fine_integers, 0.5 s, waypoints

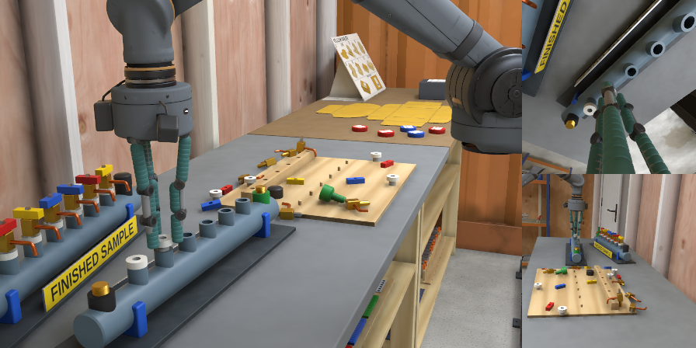R 612 215 107, 0 0 -100, -5 -100 0, 24. Base. Camera 178 859 397, 39 -88 -27, -92 -40 -2
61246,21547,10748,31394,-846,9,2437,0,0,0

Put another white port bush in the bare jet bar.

61230,21535,8696,31400,-841,-13,0,-1,-9,0
